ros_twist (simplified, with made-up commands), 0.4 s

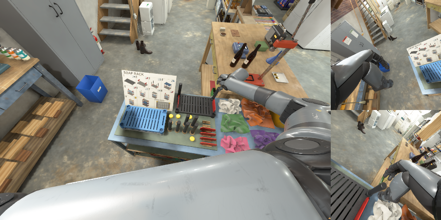R 634 -514 221, 1 0 -100, 95 -30 1, 48, tips 17 15 123, 26 78 125, 6 79 124, -13 40 64. L 466 388 700, 0 0 -100, -100 0 0, 20, tips 17 -21 123, 26 -71 125, 6 -44 75, -13 -40 67. Base. Head -10 59. Camera 117 -11 856, 51 -9 -86, -17 -99 0

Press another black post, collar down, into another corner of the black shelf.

right_twist: {linear: {x: -0.113, y: 0.179, z: -0.003}, angular: {x: -0.02, y: 0.01, z: 0.29}}
right_gripper: {position: 0.048}
right_thumb: {thumb_x: 0.000, thumb_y: 0.000, thumb_z: 0.000}
right_index: {index_x: 0.000, index_y: 0.000, index_z: 0.000}
right_middle: {middle_x: 0.000, middle_y: 0.000, middle_z: 0.000}
right_ring: {ring_x: 0.000, ring_y: 0.000, ring_z: 0.000}
left_twist: {linear: {x: 0.000, y: 0.000, z: 0.000}, angular: {x: 0.00, y: 0.00, z: 0.00}}
left_gripper: {position: 0.020}
left_thumb: {thumb_x: 0.000, thumb_y: 0.000, thumb_z: 0.000}
left_index: {index_x: 0.000, index_y: 0.000, index_z: 0.000}
left_middle: {middle_x: 0.000, middle_y: 0.000, middle_z: 0.000}
left_ring: {ring_x: 0.000, ring_y: 0.000, ring_z: 0.000}
cmd_vel: {linear: {x: 0.000, y: 0.000}, angular: {z: 0.000}}
head: {pan: 0.00, tilt: 0.00}
